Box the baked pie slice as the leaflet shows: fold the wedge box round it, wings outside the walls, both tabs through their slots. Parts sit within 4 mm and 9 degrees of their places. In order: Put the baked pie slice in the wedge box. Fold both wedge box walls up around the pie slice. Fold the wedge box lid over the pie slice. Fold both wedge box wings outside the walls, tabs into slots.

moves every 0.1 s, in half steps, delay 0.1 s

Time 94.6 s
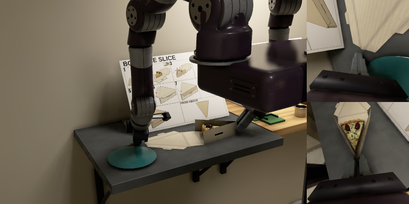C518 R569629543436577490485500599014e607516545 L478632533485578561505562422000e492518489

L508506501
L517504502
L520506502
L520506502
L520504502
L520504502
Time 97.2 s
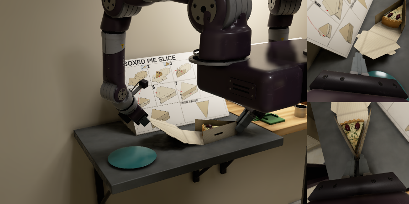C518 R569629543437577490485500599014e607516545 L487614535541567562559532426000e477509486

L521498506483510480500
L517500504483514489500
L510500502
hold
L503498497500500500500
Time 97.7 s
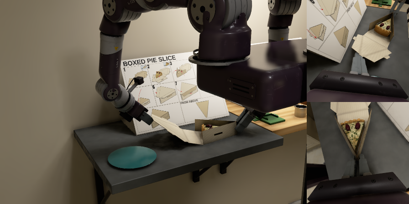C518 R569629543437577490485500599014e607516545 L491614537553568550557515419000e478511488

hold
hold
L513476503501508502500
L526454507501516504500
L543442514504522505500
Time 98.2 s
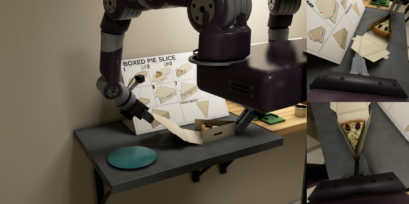C518 R568629543437577490485500599014e607516545 L492611537554568549554516417000e478509489

L557444515507526505500
L568450513511526507500
L573458509511522507500
L575462508505514503500
L576464507
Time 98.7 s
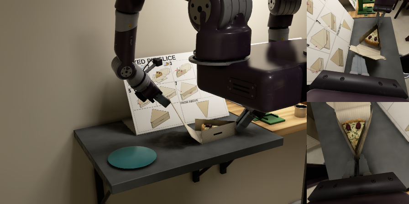C518 R569629543436577490485500599014e607516545 L508599541559569542535525410000e487496494

L579472507497504497500
L583480506496506495500
L585488508495506494500
L583496506495506494500
L580508506495506494500
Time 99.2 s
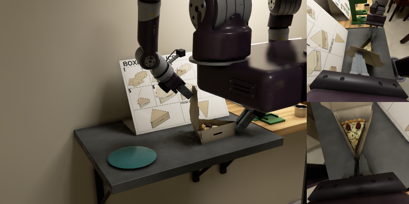C518 R569629543436577490485500599014e607516545 L531594543563569536531520407000e504490500

L579518504495506497500
L576528504494506499500
L572536502496506498500
L567546502496504498500
L560554500496504498500
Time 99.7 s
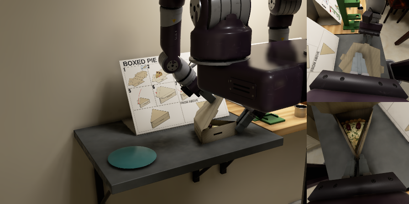C518 R569629543436577490485500599014e607516545 L549601545566569530527515405000e514495504

L548562499497504500500
L537564495497504500500
L523554494
L512544490
L504530492
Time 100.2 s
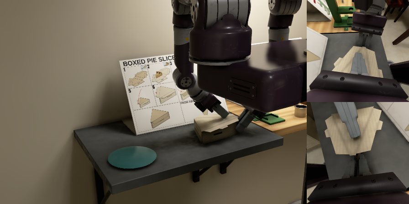C518 R569629543436577490485500599014e607516545 L560616545567569525524512404000e523509508

L501520494
L497512497
hold
hold
hold
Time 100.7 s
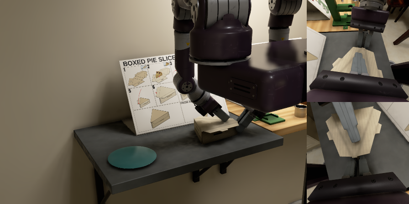C518 R569629543436577490485500599013e607516545 L560618545568569526524513404000e523513508

L501504494
L499500493
R499498496 L499498496
R499498493
hold
R501498492
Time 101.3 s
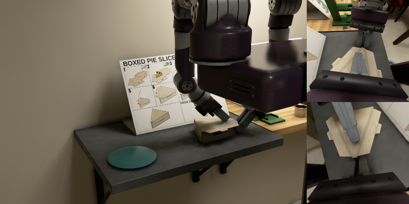C518 R569629543436577490485500599013e607516544 L560618544567569526524512404000e523512508

L499502496
R499498496 L499506498
R497500497500500500505 L499508498
L497512497
L499512496
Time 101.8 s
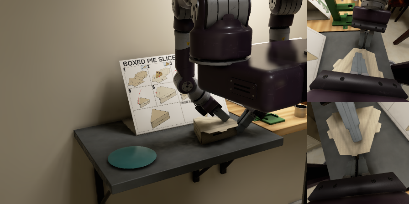C518 R569629542436577490485500599015e607516544 L560618545567569526524513404000e523513508

hold
hold
hold
hold
hold
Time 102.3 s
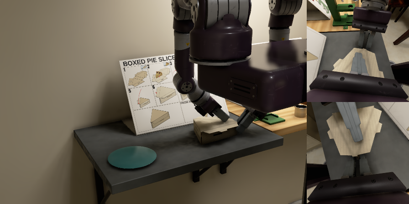C518 R569629542436576490485500599016e607516544 L560618545568569526524513404000e523513508

hold
hold
R498498501
hold
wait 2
R500498500500500500513
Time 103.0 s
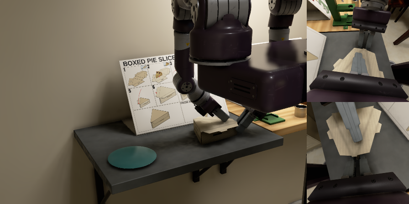C518 R569629542436577490485500599016e607516544 L560618545568569526524513404000e523513508

hold
hold
hold
R514498498
R540494501
R545480494501496502471
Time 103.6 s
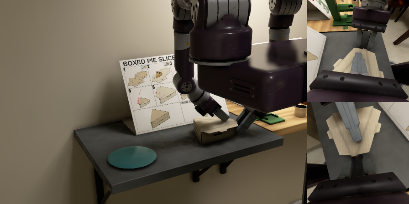C518 R570629542436577490485500599029e608516545 L560618545568569526524513404000e523513508

R520458478504488505500
R485446460508482506500
R455448446509478508500
R437458438511476509500
R429466437509474511500
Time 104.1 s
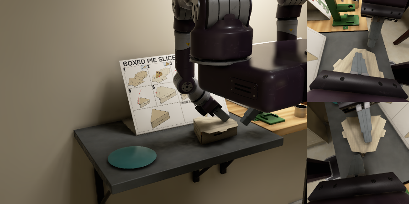C518 R572620536435574487474495597000e611508543 L560618545568569526524513404000e523513508

R432474440509476511500
R437484446508480509500
R448496457506484508500
R463504471504488507500
R480506483502492506500
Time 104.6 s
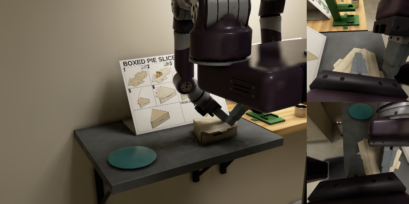C518 R556615522432571480458485589000e595505536 L560618545568569526524513404000e523513508

R492504491
R497500497
hold
hold
R501512494
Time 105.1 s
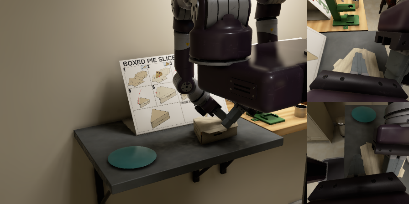C518 R553616520431569478455483588000e593507536 L560618545568569526524513404000e523513508

R502524493
R501526494
R502520499
R498518501
R498516501
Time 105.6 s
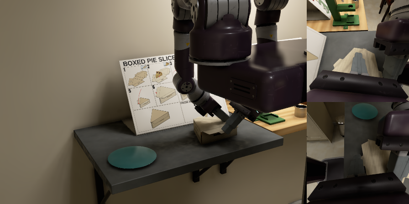C518 R553621519431569478455483588000e593512536 L560618545568569526524513404000e523513508

R498512504
R497510505
R496508508
R495504509
R495498507
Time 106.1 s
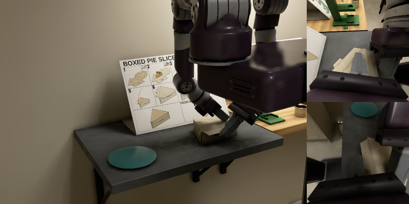C518 R552624521431569478455483588000e592515536 L560618545568569526524513404000e523513508

R498492504
R498488501
R498484501
R498484501
R498484504
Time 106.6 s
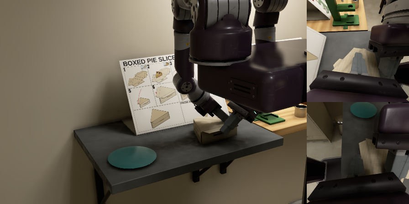C518 R552621521431570478455483588000e592512536 L560618545568569526524513404000e523513508

R497484505
R497486505
R497488505
R498490504
R502496496
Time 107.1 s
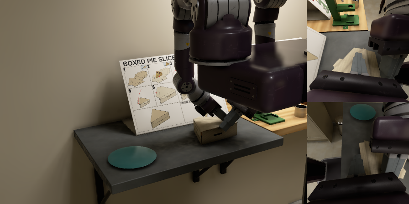C518 R552619522432570478455483588000e592510536 L560618545568569526524513404000e523513508

R511498485500502500500
R535488489496512498500
R558474504492522496500
R566468529486530496500
R561468551483534496500
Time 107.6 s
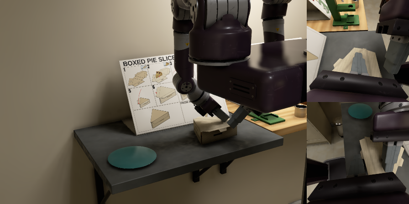C518 R562614523430570484467488594000e602505538 L560618545568569526524513404000e523513508

R543474571483534496500
R525480583485534497500
R503488591485534497500
R489494593485534497500
R470502585486534499500
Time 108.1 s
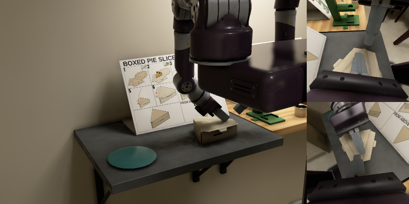C518 R567610542429570494494502600000e610501542 L560618545568569526524513404000e523513508

R455510580487536500500
R442518562487534500500
R435522544488532502500
R443520522491526502500
R457514508494520502500
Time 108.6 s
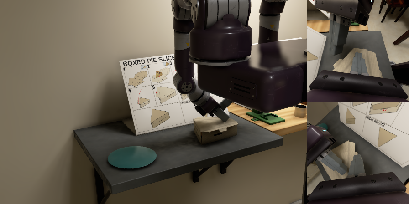C518 R554614559429570506522515596000e600505544 L560618545568569526524513404000e523513508

R476508499496512501500
R490502498
hold
hold
hold
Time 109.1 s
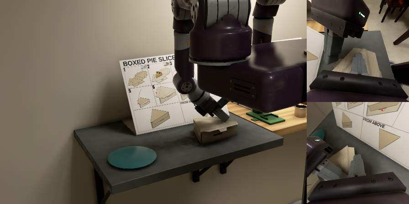C518 R549616559429570509529518594000e595508543 L560618545568569526524513404000e523513508

R500512500500502500500
R500524500500504500500
R500526500
R500520500
R500516497
R501514494
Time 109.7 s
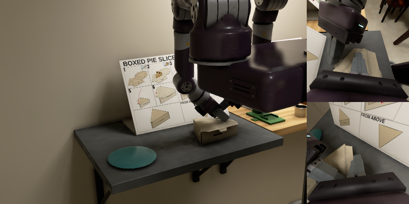C518 R549621560429570510530518594000e595512543 L560618545568569526524513404000e523513508

R499514493
R498512491
R497508490
R497504490
R497498490
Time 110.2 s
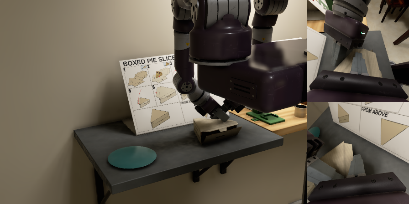C518 R549624558429570510531518594000e594516543 L560618545568569526524513404000e523513508

R496492493
R496488493
R498484491
R498484491
R498484491
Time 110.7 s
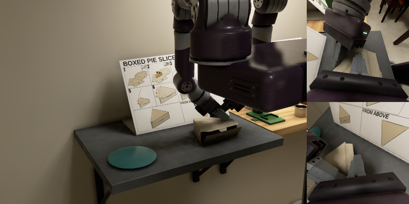C518 R549622558429570511531517594000e594513542 L560618545568569526524513404000e523513508

R497486490
R497486490
R497490490
R498492491
R501498502
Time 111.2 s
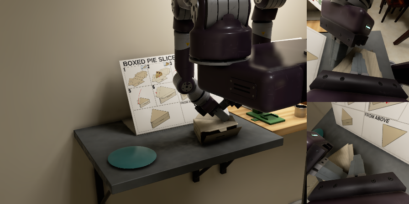C518 R549619557429570510531517594000e594510541 L560618545568569526524513404000e523513508

R509500511500498500500
R530486508506488501500
R552472493512478498540
R561472467513470497540
R558478444513466497540
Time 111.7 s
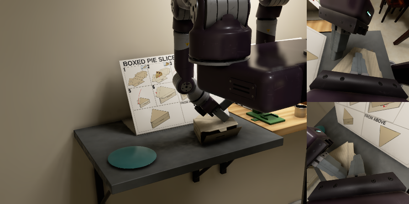C518 R554616557429570508523514596002e599508543 L560618545568569526524513404000e523513508

R539492428514468498540
R518504422513470500533
R494508443510474499500
R477508467507480499500e476508499
R481506487e480504504
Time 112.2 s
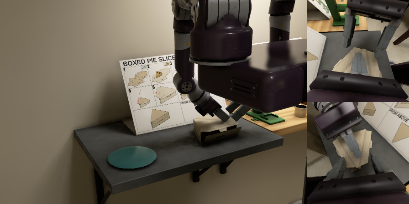C518 R563614542429570497497501600075e605505541 L560618545568569526524513404000e523513508

R492502494
hold
hold
R500498500
hold
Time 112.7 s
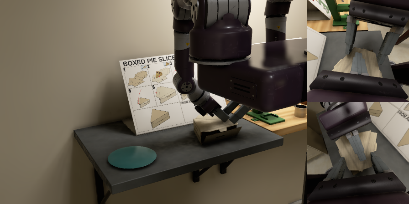C518 R560615540429570495493500600075e603506541 L560618545568569526524513404000e523513508

hold
hold
R521512500500498497519
R539528504
R537544503501498494500
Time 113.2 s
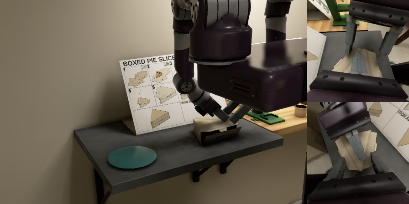C518 R563617541430571495492500600089e606508543 L560618545568569526524513404000e523513508

R523552502
R510548499501500494500
R502538499501500494476
R499524498
R500510497
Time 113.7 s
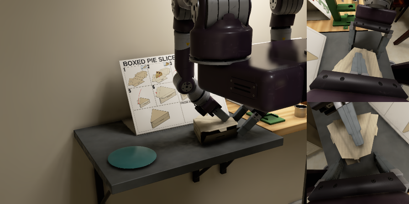C518 R567628541432573494491500600077e607517543 L560618545568569526524513404000e523513508

hold
hold
hold
R499500498500500500485
R499498498
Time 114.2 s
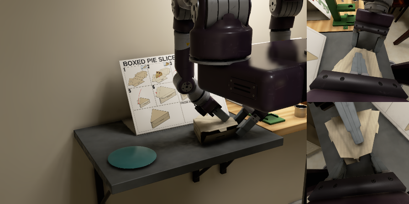C518 R567629541433574494491500600070e607518543 L560618545568569526524513404000e523513508

hold
hold
R500498500502500499487
hold
hold
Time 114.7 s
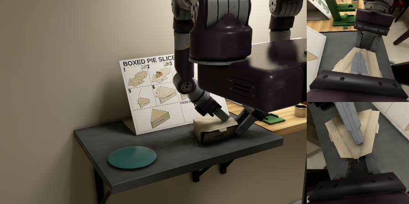C518 R567629541433574494491500600042e607517543 L560618545568569526524513404000e523513508

R499498498
R499498498500500500489
hold
hold
hold
R500500500500500500492 L501510494
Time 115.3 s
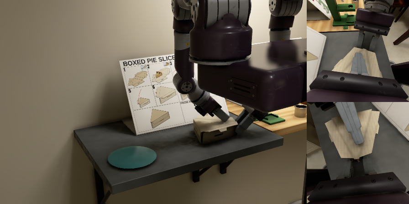C518 R567629541433574494491500600031e607517543 L560618545568569526524513404000e523513508

L501508494
R499500498500500500490 L501506494
L501504494
R499502498 L503504495
L506504498
